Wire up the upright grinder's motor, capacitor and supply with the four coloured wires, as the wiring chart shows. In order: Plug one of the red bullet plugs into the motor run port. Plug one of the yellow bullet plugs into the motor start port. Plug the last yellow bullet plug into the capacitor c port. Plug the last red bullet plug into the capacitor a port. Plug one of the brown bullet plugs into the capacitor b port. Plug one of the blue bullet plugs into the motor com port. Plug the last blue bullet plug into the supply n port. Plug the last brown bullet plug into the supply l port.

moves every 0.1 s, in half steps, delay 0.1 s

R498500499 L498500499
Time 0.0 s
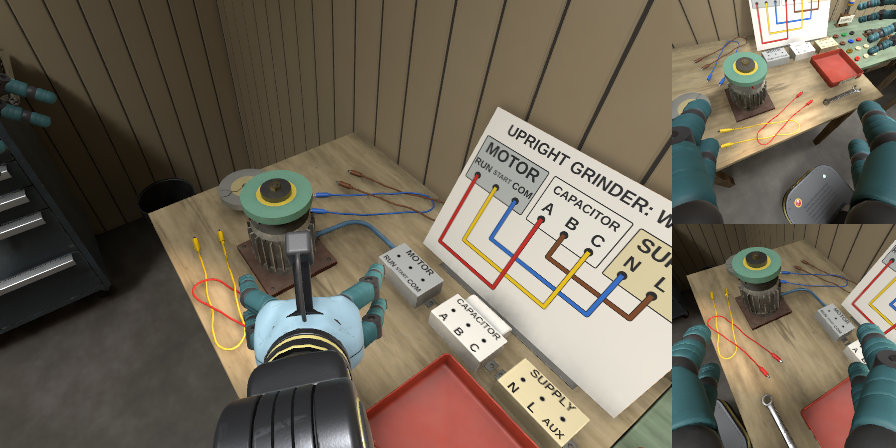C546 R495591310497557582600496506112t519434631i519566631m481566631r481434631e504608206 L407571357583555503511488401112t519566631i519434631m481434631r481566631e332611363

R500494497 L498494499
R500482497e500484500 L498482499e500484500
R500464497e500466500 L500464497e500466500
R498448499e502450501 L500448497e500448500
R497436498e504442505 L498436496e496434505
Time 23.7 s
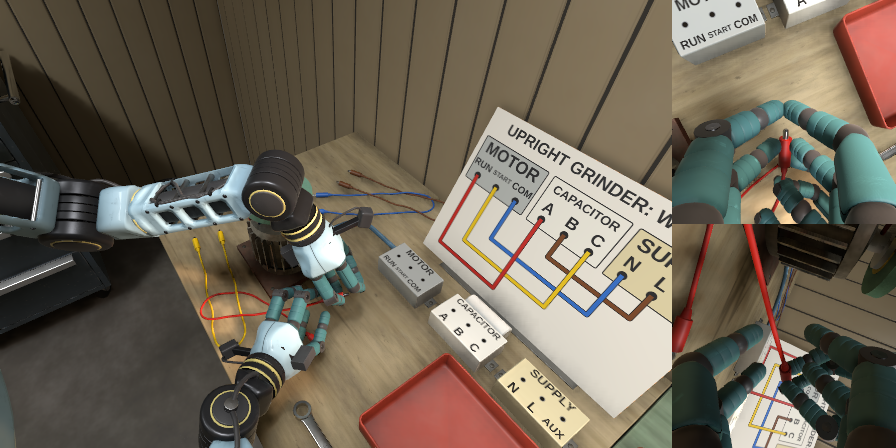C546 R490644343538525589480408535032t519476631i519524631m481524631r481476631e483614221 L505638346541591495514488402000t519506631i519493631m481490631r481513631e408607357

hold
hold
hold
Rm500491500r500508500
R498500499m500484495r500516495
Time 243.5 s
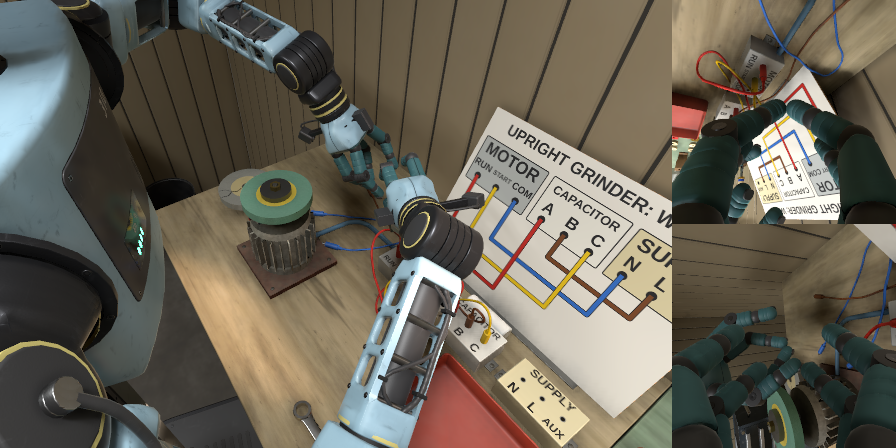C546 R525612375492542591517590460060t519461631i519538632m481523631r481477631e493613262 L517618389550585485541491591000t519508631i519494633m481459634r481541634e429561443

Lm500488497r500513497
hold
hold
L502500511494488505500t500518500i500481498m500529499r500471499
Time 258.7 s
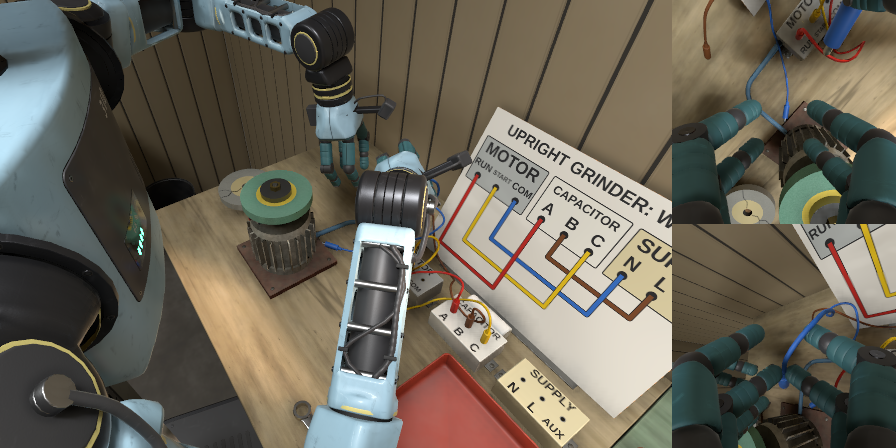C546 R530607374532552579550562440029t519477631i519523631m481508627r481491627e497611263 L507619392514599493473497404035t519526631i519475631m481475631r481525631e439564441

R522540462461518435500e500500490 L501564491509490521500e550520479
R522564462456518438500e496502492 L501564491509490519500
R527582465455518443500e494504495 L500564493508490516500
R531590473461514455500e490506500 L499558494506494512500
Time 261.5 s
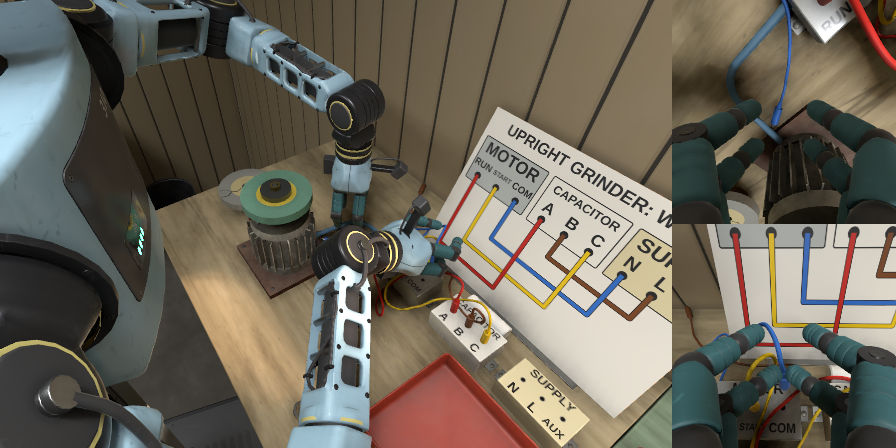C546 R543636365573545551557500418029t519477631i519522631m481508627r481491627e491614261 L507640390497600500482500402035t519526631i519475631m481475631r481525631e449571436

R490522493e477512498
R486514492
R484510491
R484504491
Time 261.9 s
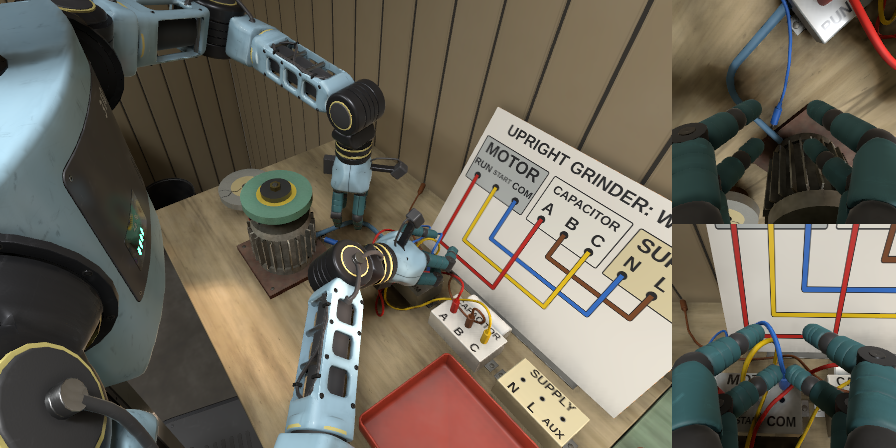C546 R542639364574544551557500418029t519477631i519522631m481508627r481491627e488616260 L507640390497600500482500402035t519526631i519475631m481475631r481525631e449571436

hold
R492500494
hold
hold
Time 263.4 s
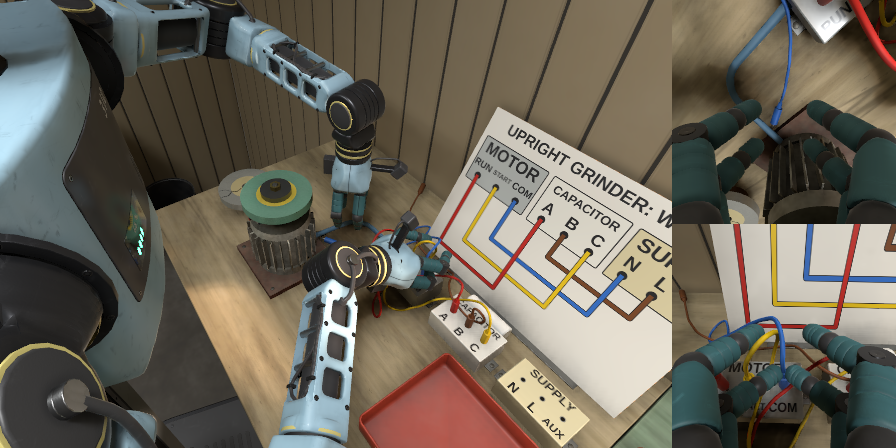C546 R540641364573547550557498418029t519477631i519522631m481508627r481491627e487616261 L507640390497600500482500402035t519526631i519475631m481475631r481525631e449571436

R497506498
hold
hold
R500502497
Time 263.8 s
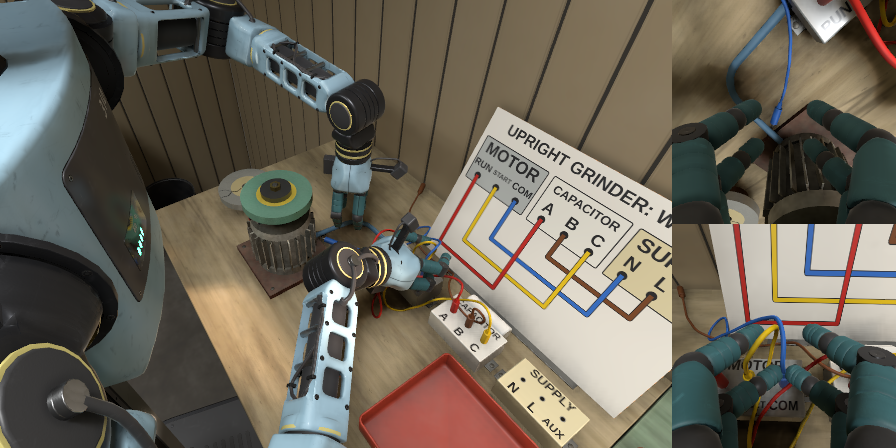C546 R540642364572548550557499418029t519477631i519522631m481508627r481491627e487616261 L507640390497600500482500402035t519526631i519475631m481475631r481525631e449571436

hold
hold
hold
R500506497
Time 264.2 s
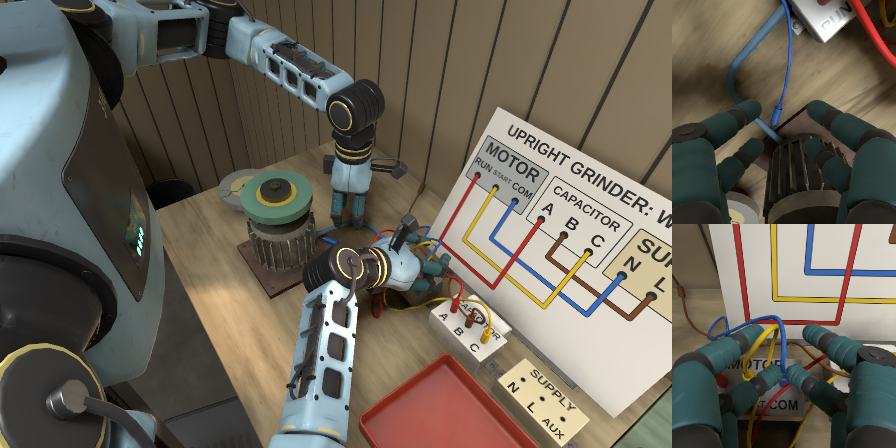C546 R540642364572548550557499418029t519477631i519522631m481508627r481491627e487616261 L507640390497600500482500402035t519526631i519475631m481475631r481525631e449571436

R501510498
R500514500
R500516500
R501520498
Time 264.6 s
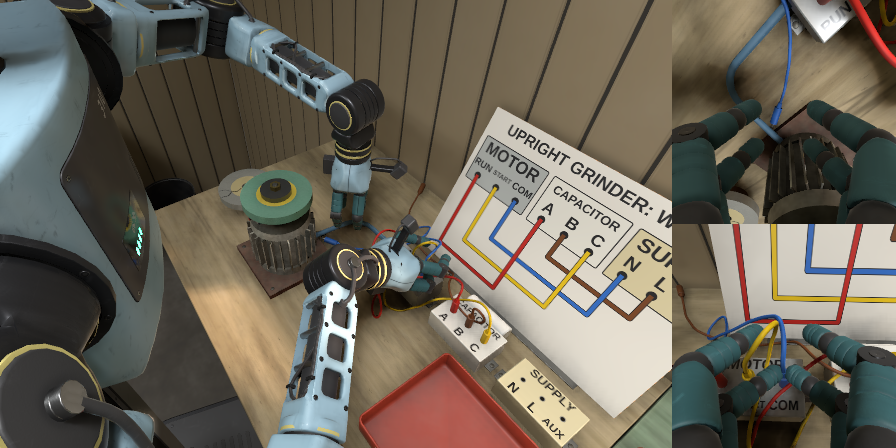C546 R540643364572548550557499418029t519477631i519522631m481508627r481491627e487616261 L507640390497600500482500402035t519526631i519475631m481475631r481525631e449571436

R501520498
R502520497
R501514498
hold
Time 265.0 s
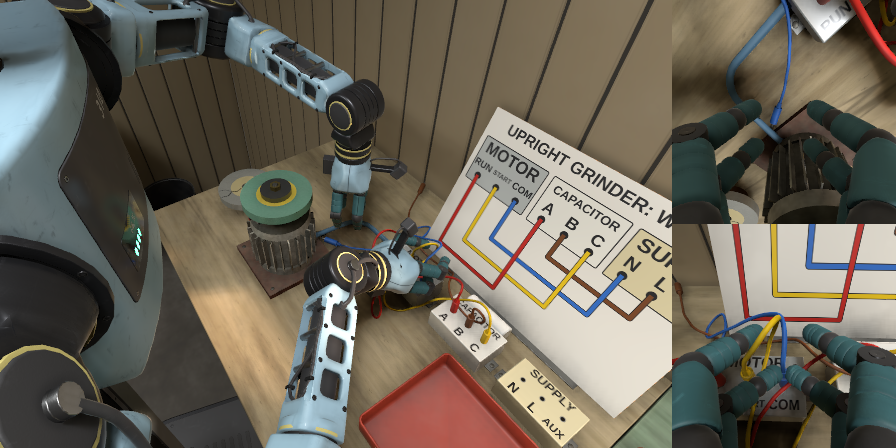C546 R540645364572548550557499418029t519477631i519522631m481508627r481491627e487617261 L507640390497600500482500402035t519526631i519475631m481475631r481525631e449571436

hold
Lt500484501i500508502m500509500r500492500
Lt500484500i500509501
Lt500485499i500510500m500507500
Li500512498
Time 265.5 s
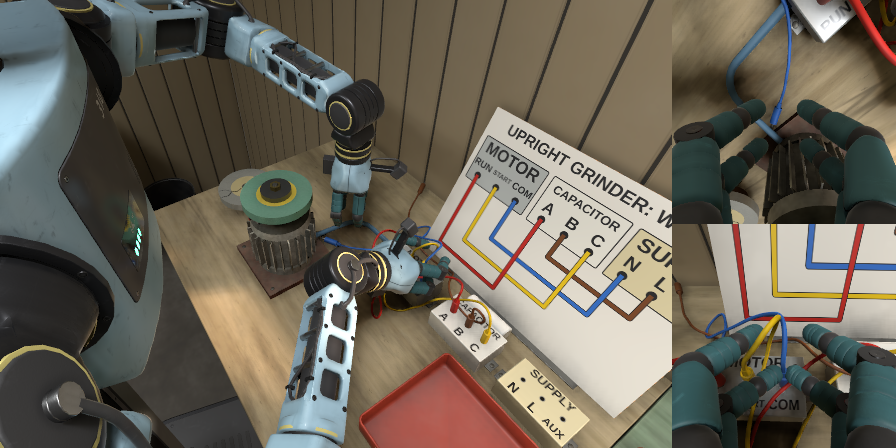C546 R540645364572548550557499418029t519477631i519522631m481508627r481491627e487617261 L507640390497600500482500402015t519512632i519481632m481481631r481519631e449571436

Lt500496499i500511498
Lr500499500
hold
hold
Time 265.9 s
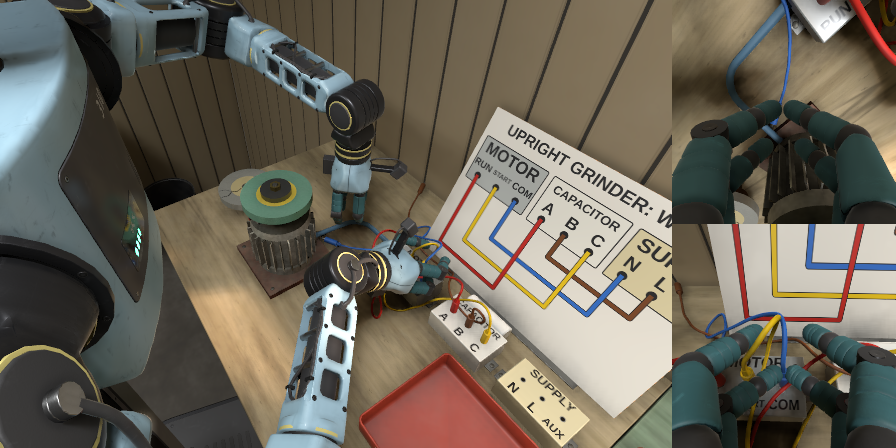C546 R540645364572548550557499418029t519477631i519522631m481508627r481491627e487617261 L507640390497600500482500402000t519507631i519492631m481483631r481517631e449571436

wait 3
L500500500
hold
hold
L496534505500514500500
L493564510500526500500
R501510498 L488582513502536501500
R501508498 L487574515500538500500
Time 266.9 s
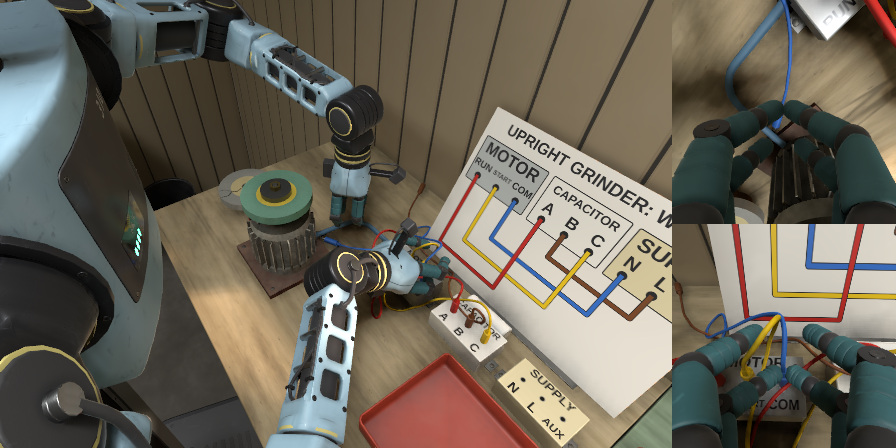C546 R540645364572548550557499418029t519477631i519522631m481508627r481491627e487617261 L506646391497600501474500404000t519507631i519492631m481483631r481517631e448574435

L486562509500534500500
R500506497 L489552505501526498500
L486540499501516498500
L482528497
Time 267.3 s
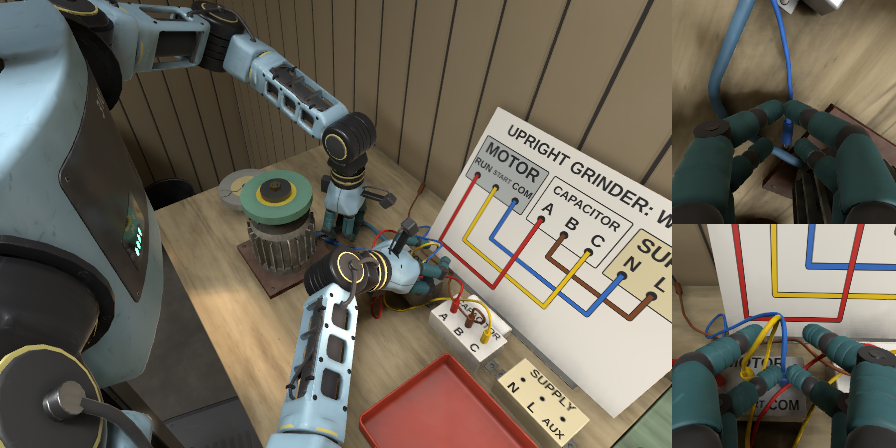C546 R540644364572548550557499418029t519477631i519522631m481508627r481491627e487617261 L504657393497600502456500410000t519507631i519492631m481483631r481517631e448577434

R500504497 L482520497
Re506498499 L487516498
L494516498
L497514498
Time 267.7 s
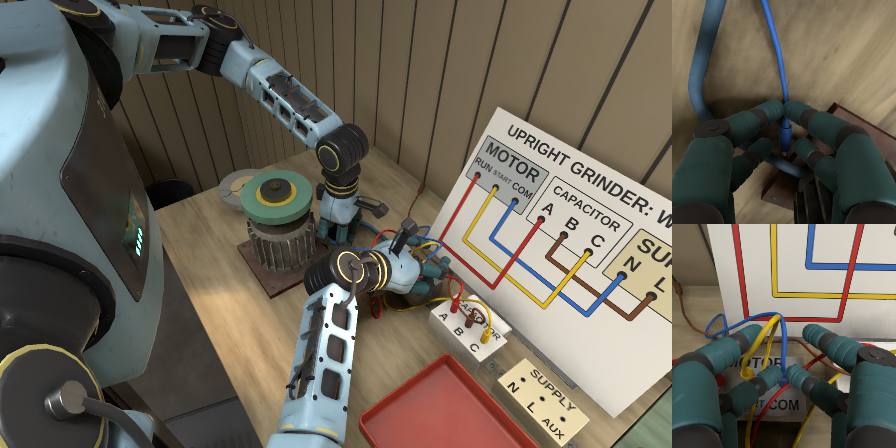C546 R540644364572548550557499418029t519477631i519522631m481508627r481491627e487617261 L502661393497600502454500411000t519507631i519492631m481484631r481517631e446578434

L498512499
R500502497 L497512500m500498501r500503501
L497508500m500497501r500506501
Lm500495501r500508501
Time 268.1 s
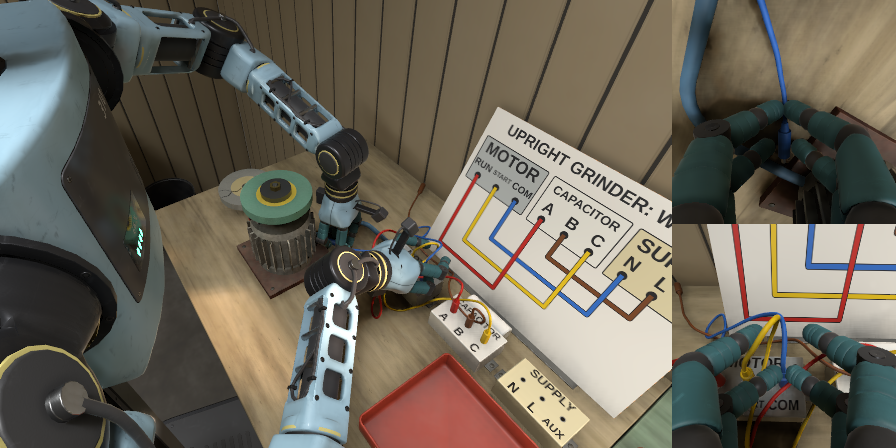C546 R540644364572548550557499418029t519477631i519522631m481508627r481491627e487616261 L502663393497600502454500411000t519507631i519492631m481485631r481514630e447579434

Lm500492502r500510502
Lm500490502r500512503
Lm500488503r500513503
Lm500485503r500514503
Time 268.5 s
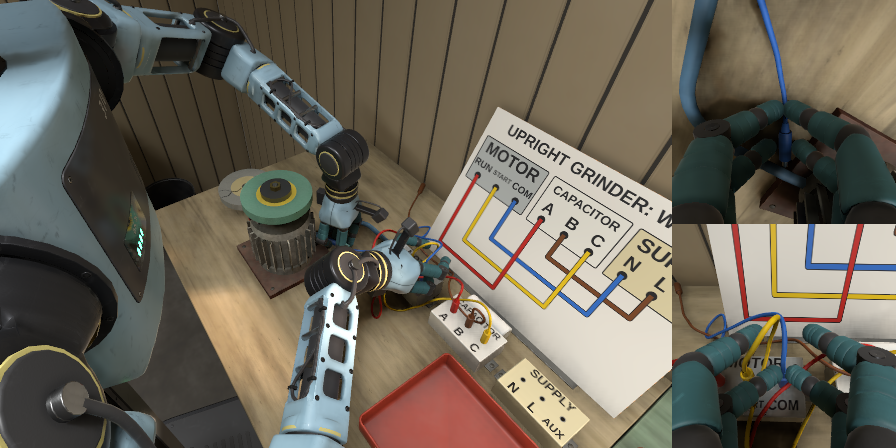C546 R540644364572548550557499418029t519477631i519522631m481508627r481491627e487616261 L502663393497600502454501411000t519507631i519492631m481486630r481515630e447579434

Rt500484500i500514500m500507498r500493498 Lm500484503
Lm500483503
Ri500514500r500493498 Lm500483503r500515503
Rm500509500r500493498
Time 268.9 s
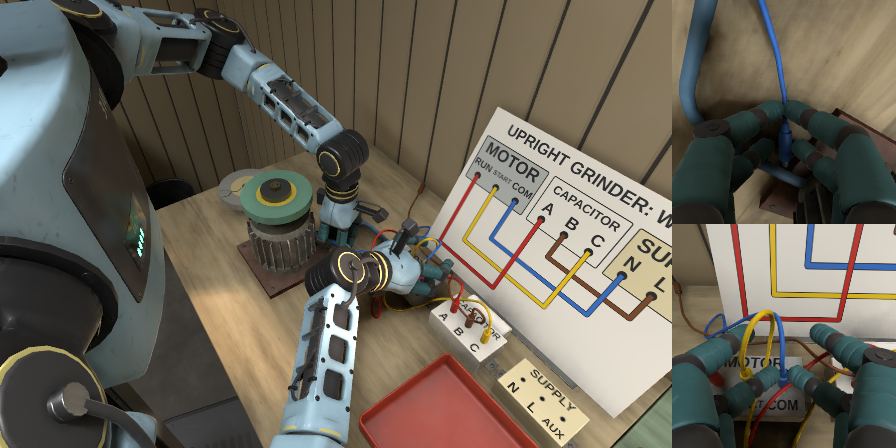C546 R540645364572548550557499418053t519464631i519533631m481513625r481486625e487617261 L502663393497600502454501411000t519507631i519492631m481483631r481515630e447579434

Rm500508503r500491502
Rm500504503r500497503 Lm500486502r500515503
Rm500500503r500501503 Lm500487503
Rm500500503r500502503 Lm500488503
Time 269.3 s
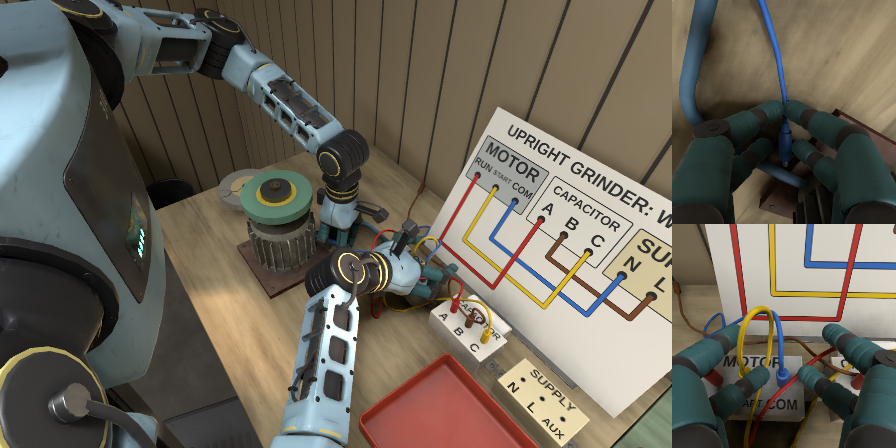C546 R540645364572548550557499418061t519461631i519538631m481520627r481479627e487616261 L502663392497600502454501411000t519507631i519492631m481482631r481515630e447579434

Rm500501503r500501503 Lm500489503r500516503
Rr500498503 Lm500490502
Lm500491502
Rm500501501 Lm500491502r500515503
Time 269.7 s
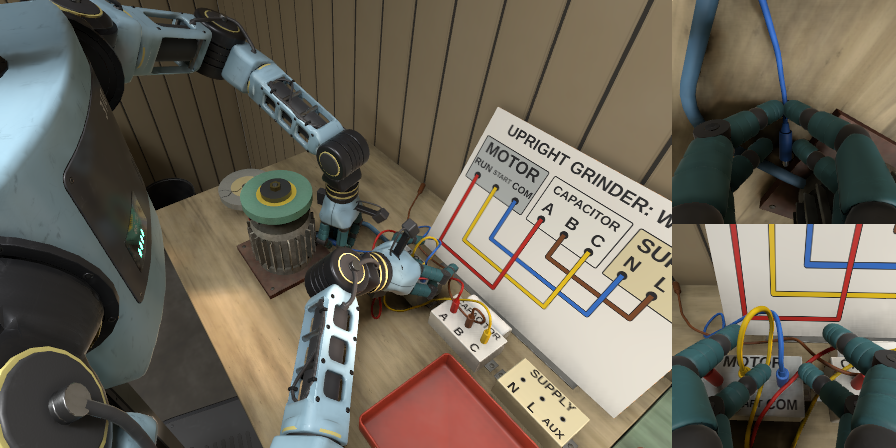C546 R540645364572548550557499418061t519461631i519538631m481520630r481480630e487616261 L502663393497600502454501411000t519507631i519492631m481483631r481516630e447579434

Rr500499501 Lr500514503
Rr500498502 Lm500492501
Rr500497502 Lr500513503
Lr500512503
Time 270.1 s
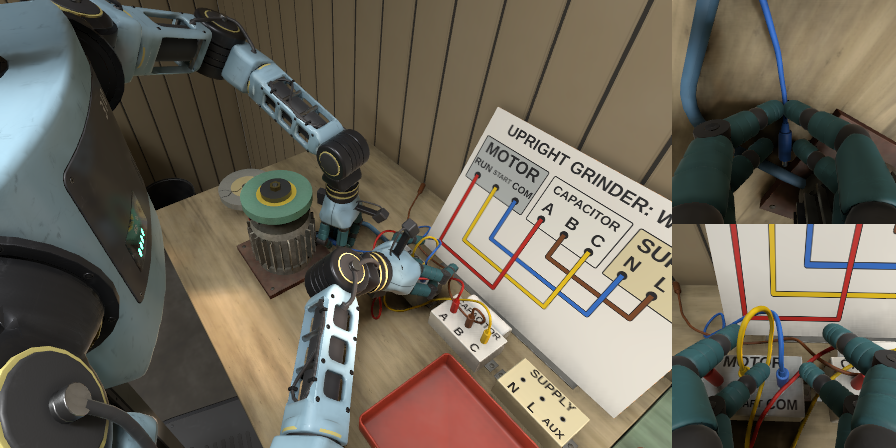C546 R540645364572548550557499418061t519461631i519538631m481521631r481479631e487616261 L502663393497600502454501411000t519507631i519492631m481483631r481516630e447579434

R498500503r500497501
Rr500498500 Lr500511503
Rr500498499 Lm500493501
Rr500498498 Lm500493502r500511503
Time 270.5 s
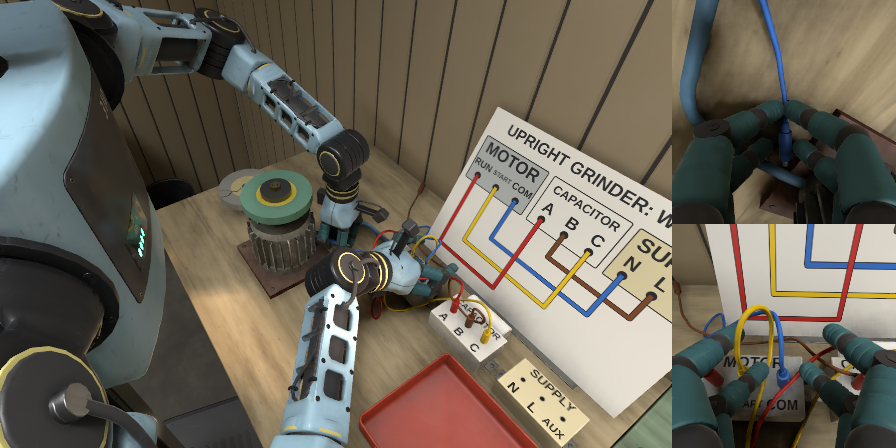C546 R540645364572548550557499418061t519461631i519538631m481521631r481479632e487616261 L502663393497600502454500411000t519507631i519492631m481483631r481515630e447579434

Rr500497498 Lm500494502
Lr500510503
Rr500497500
Rr500497502 Lm500501502r500501503
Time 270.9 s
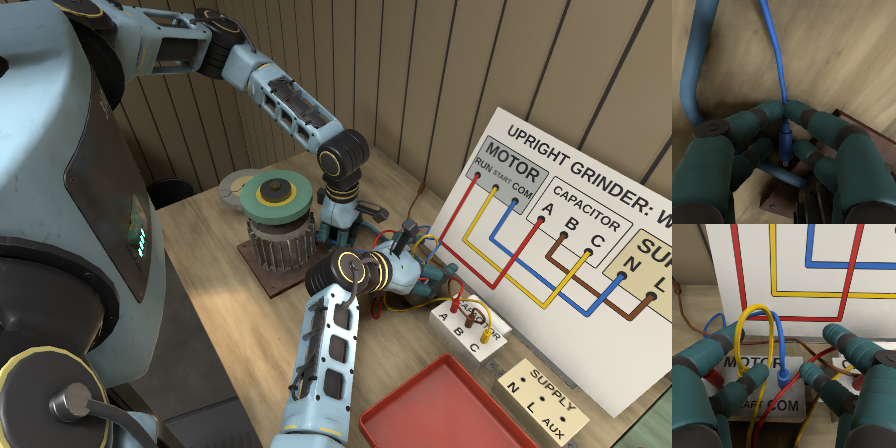C546 R540645364572548550557499418061t519461631i519538631m481521631r481479629e487617261 L502663393497600502454500411000t519507631i519492631m481483631r481516630e447579434

Rr500500503 Lm500512498r500491500
Rr500503502
Rr500503502 Lm501508498r500494499
Rr500501502 Li500502499m499505499r500494499
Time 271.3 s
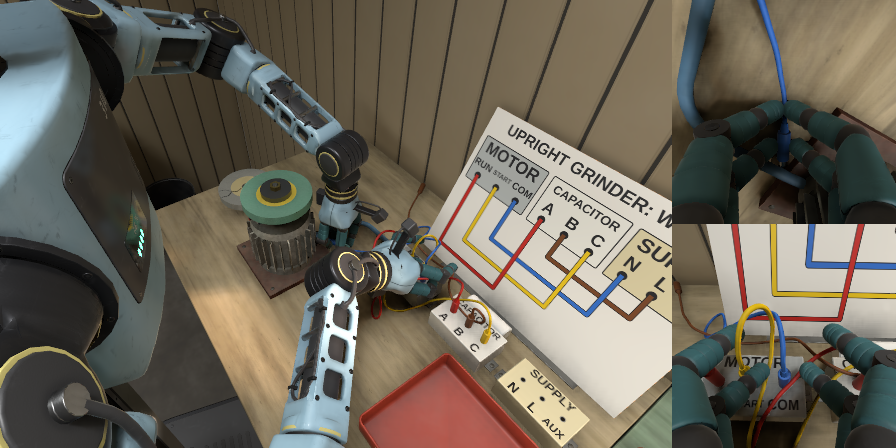C546 R540645364572548550557499418061t519461631i519538631m481521631r481481631e487617261 L502663393497600502454500411000t519507630i519492631m481488631r481512632e446579434

Rr500499501 Lm498504499
Rr500498499 Lm498503499r500493499
Rr500497498 Li500501500m498504499
Rr500498499 Lm498504499
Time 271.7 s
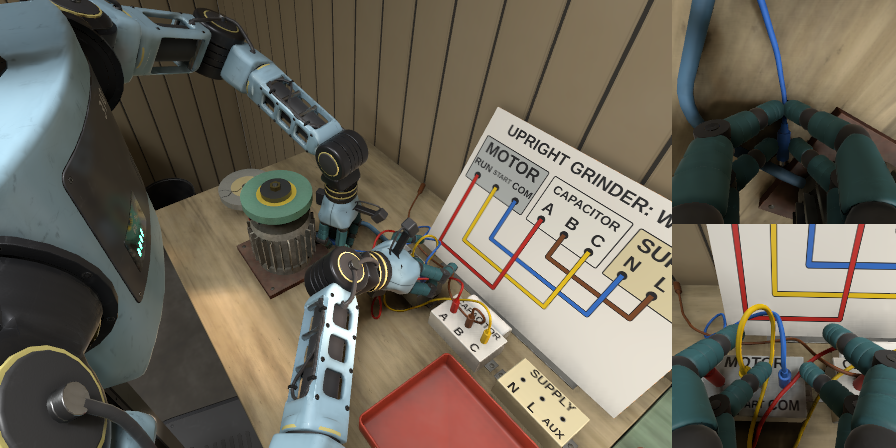C546 R540645364572548550557499418061t519461631i519538631m481521631r481481632e487617261 L502663393497600502454500411000t519507630i519493630m481487632r481511632e446579434

Rr500497499 Lm497504499r500494499
Rr500497500
Rr500496500
Rr500495501
Rr500495502 Lm500506498
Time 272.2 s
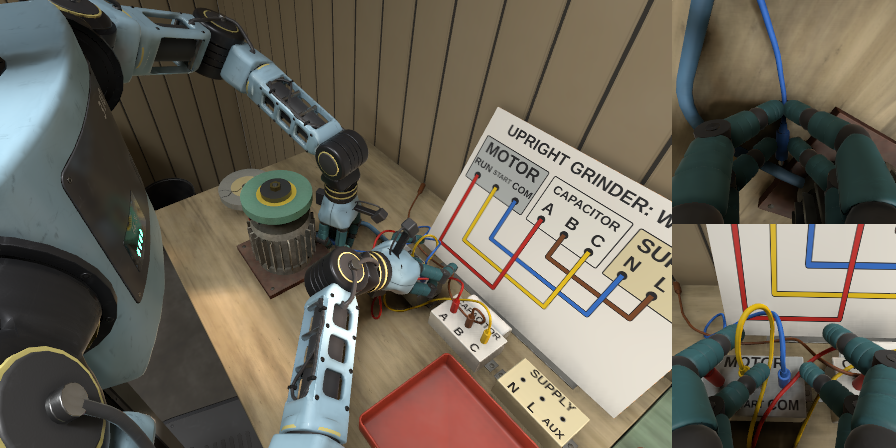C546 R540645364572548550557499418061t519461631i519538631m481521631r481479630e487616261 L501663392497600502454500411000t519507630i519492631m481487632r481510633e446579434

Rr500495503 Lm500508498
R497498500 L499502502m500509498
R497496498 L499500502
R492494494r500496501 L499498502m500510497
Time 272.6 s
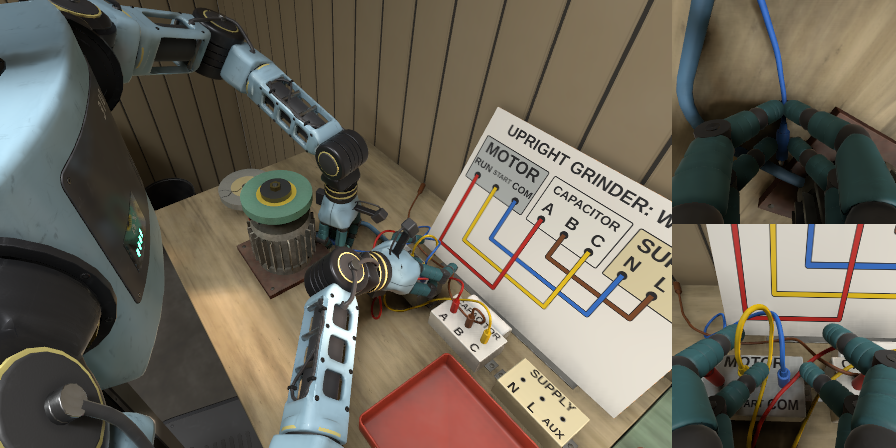C546 R540645364572548550557499418061t519461631i519538631m481521631r481479632e487616261 L502663393497600502454500411000t519507630i519492631m481487633r481511633e447579434

R484492491r500497500 L500496500m500510497
R475492487r500498499 L502494497r500493498
R466492485r500500497 L508492496e511492498
R460492484r500502498 L515488493r500491497
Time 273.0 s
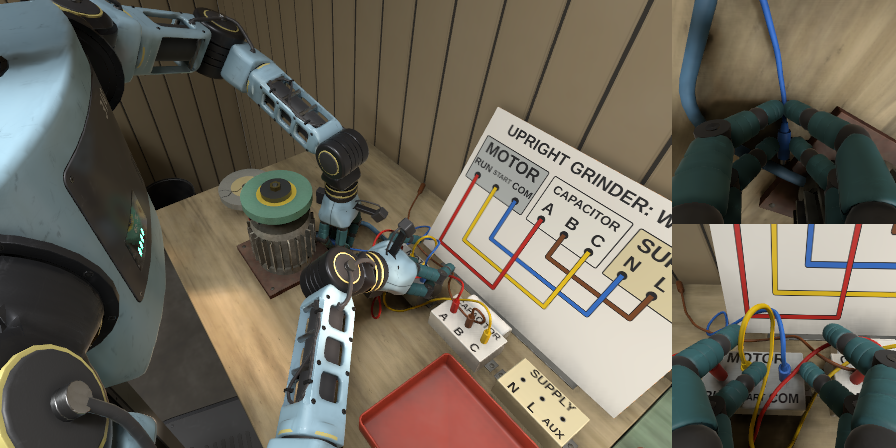C546 R537644362572548550557499418061t519461631i519538631m481521631r481476632e486617259 L502662393497600502455500411000t519507631i519492631m481489633r481512634e447578434

R455494480r500502499e485504479 L521486495
R456494476r500502501e485502477 L522482496
R459494475e486502475 L523476502
R463492476e485502477 L521470508
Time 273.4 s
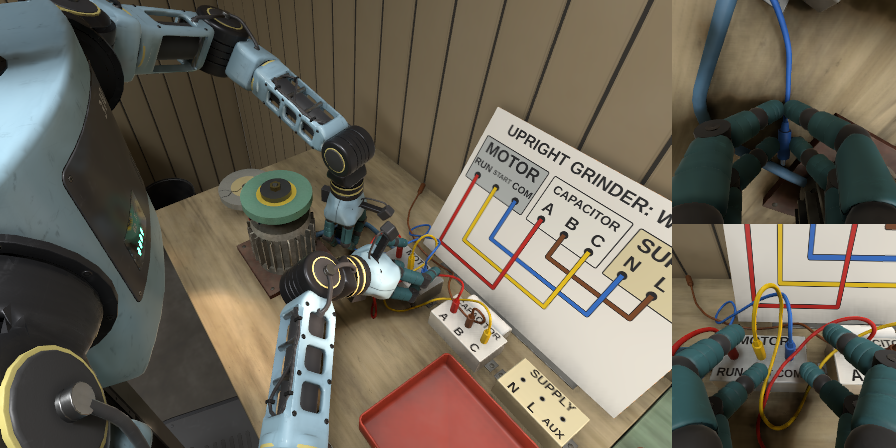C546 R530643359572548550557499418061t519461631i519538631m481521631r481478631e483618255 L505660392497600502455500411000t519507631i519492631m481489633r481512634e450577433

R471490479e490502480 L517464510
R477490484 L515464511
R484492488 L509468509
L505476506
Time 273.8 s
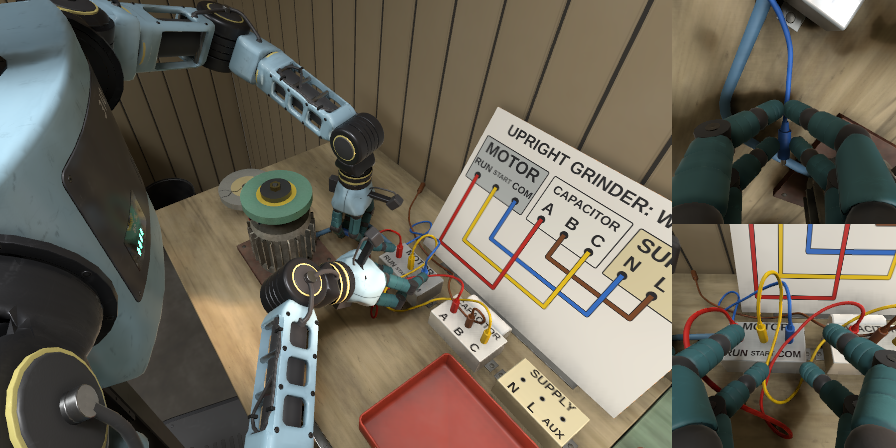C546 R526641356572548550557499418061t519461631i519538631m481521631r481479631e481618252 L508654394497600502455500411000t519507631i519492631m481489633r481512634e450575434

hold
L500494500
hold
hold
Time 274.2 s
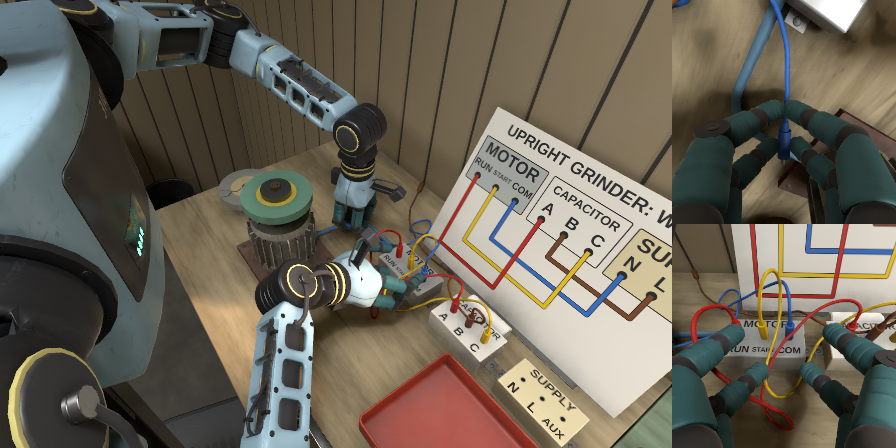C546 R525641356572548550557499418061t519461631i519538631m481521631r481479631e481618252 L509652395497600502455500411000t519507631i519492631m481489633r481512634e450574434

hold
hold
R498498496 L497498498
hold
hold
R500500497
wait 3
R492488501506498509500 L504486498
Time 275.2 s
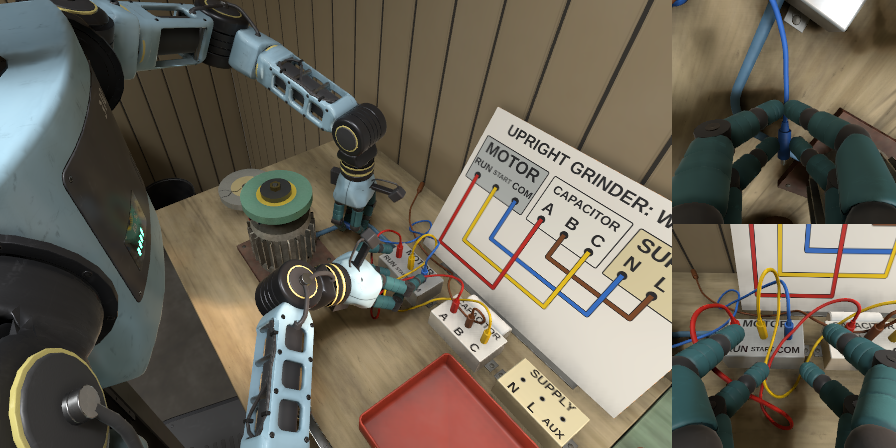C546 R525641355572548550557499418061t519461631i519538631m481521631r481479631e481618252 L509652395497600502455500411000t519507631i519492631m481489633r481512634e450574434

R485474504512494518500 L511470495
R480460508518492537500 L518446496500500497500
R481450513518492550500e527490500 L522430494497500493500
R483440520517492562500 L521414495493500485500
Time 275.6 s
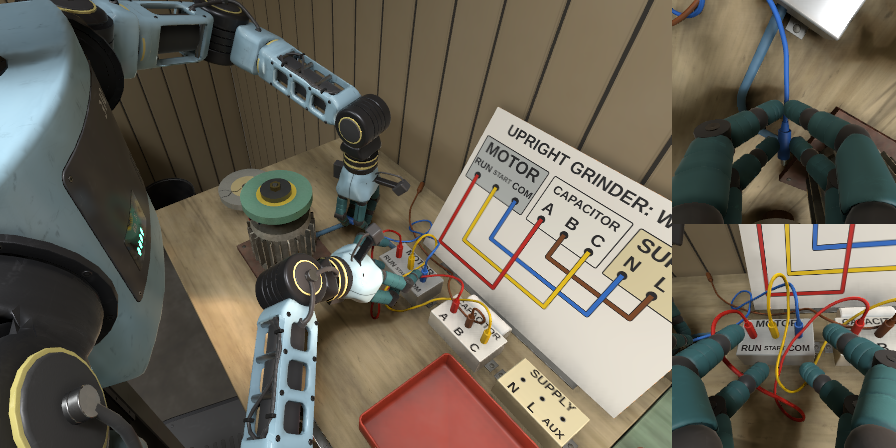C546 R522636357562556556559515420061t519461631i519538631m481521631r481479631e482617251 L511645395499600501455501411000t519507631i519492631m481489633r481512634e450572435

R486434527517492569500 L517408493491498479500
R489428532519492573500 L510408493487496471500
R492426539522492572500 L501412491483496466500
R495426541529492570500e529490545 L497422490481496462500
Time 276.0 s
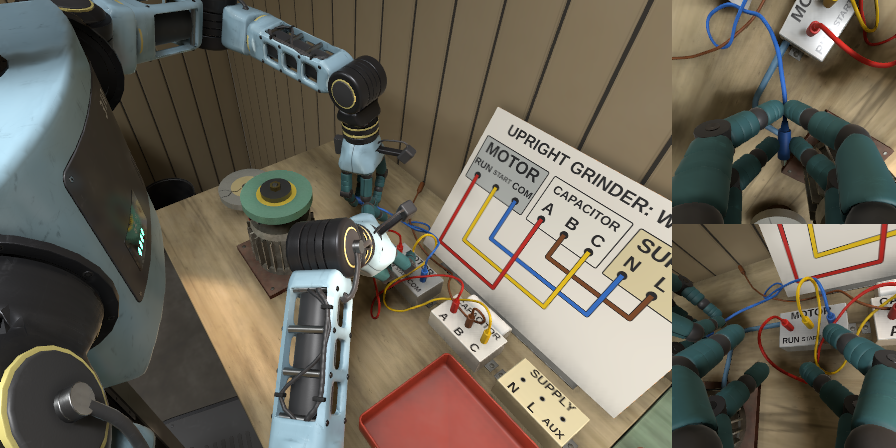C546 R520625362533569565549546426061t519461631i519538631m481521631r481479631e488616257 L514630393514599495456501410000t519507631i519492631m481489633r481512634e443567439

R500432542534494566500e521492540 L494432491481496462500
R505440541539494565500 L493446490483498466500
R509450539540492561500 L495460489487498471500
R512464535537492554500 L495474489489498477500
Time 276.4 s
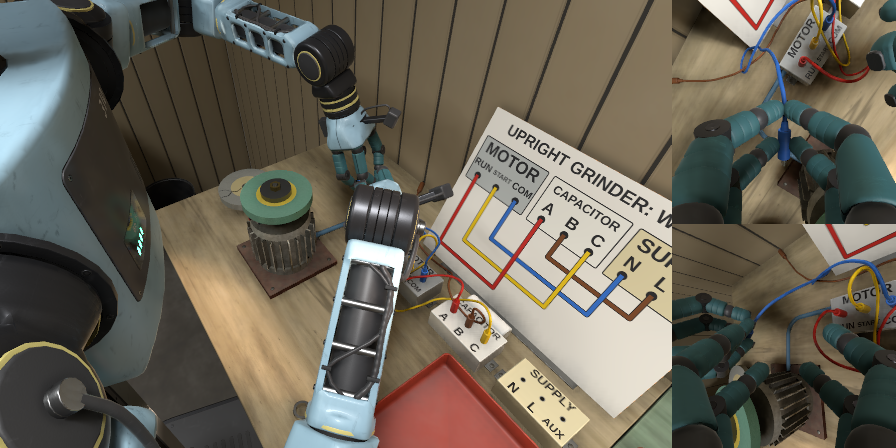C546 R520615370505561579528575440061t519461631i519539631m481521631r481479631e491615263 L514620392534593486458501409000t519507631i519492631m481489633r481512634e432564442

R512476531532492545500 L499484492492498484500
R511490530522494531500 L499490494
R507498527514496518500 L500494497496500495500
R503502520
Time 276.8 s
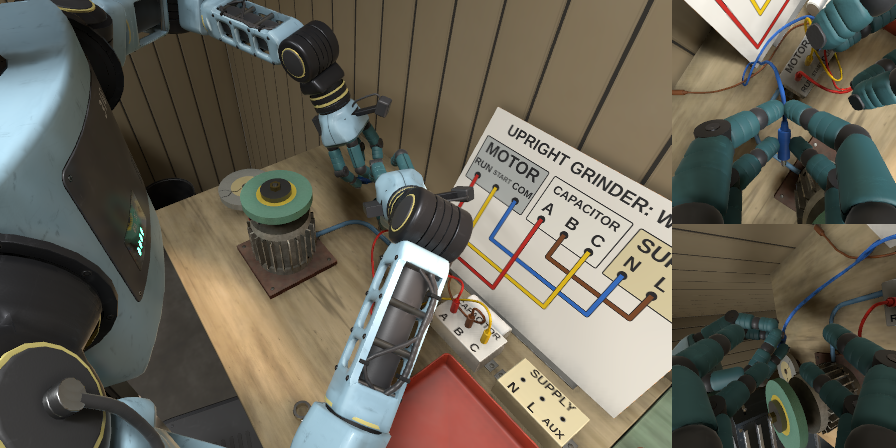C546 R521612376490549587513587453061t519461631i519539631m481521631r481479631e490615268 L514617391541589482459501409000t519507631i519492631m481489633r481512634e428563443

R500500507505500504500
hold
R498500496
hold
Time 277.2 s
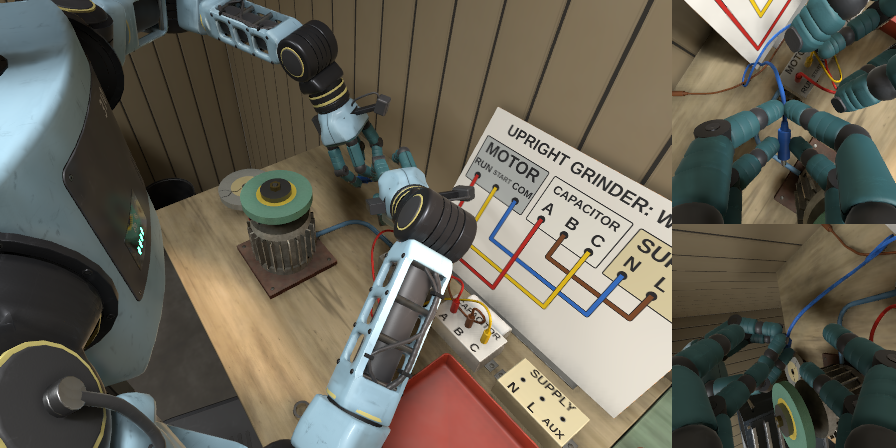C546 R521612377489547588512588455061t519461631i519539631m481521631r481479631e490615268 L514617391542589482459501409000t519507631i519492631m481489633r481512634e428563443

hold
Lt500516501i500492500m500509497
Lt500518502i500489501m500510497r500491498
Lt500529504i500483504
R500498497 Lt500530501i500482503m500511497
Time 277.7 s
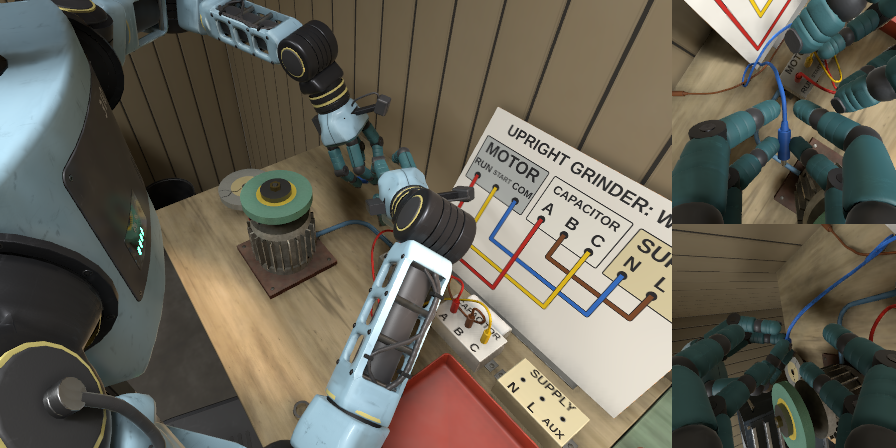C546 R521612377489547588512588455061t519461631i519539631m481521631r481479631e490615268 L514618391542589482459501409021t519522632i519485631m481489633r481512634e428563443

Lt500528499i500482503r500490498
Lt500519497i500482501
Li500483500
Li500485499
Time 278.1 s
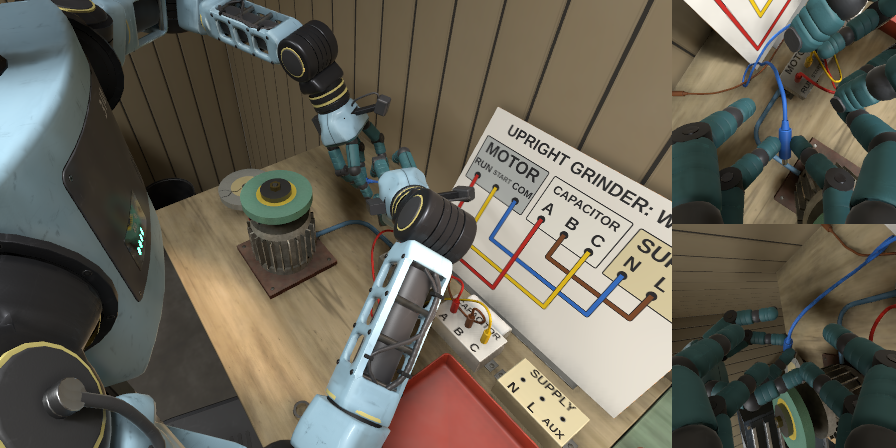C546 R521612377489547588512588455061t519461631i519539631m481521631r481479631e490615269 L514617391542589482459501409074t519554632i519464635m481490634r481513636e428563443

hold
hold
R499510504505500504500
R501522513508498506500
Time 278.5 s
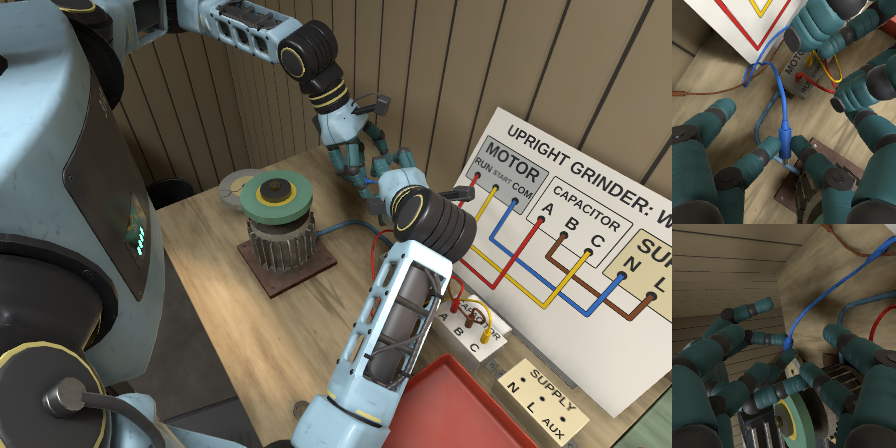C546 R521612377489547588512588455061t519461631i519539631m481521631r481479631e490615269 L514617391542589482459501409087t519556631i519453634m481490634r481513636e428563443

R501528523510498507500
R498528530508498506500
R495524534
R493520534
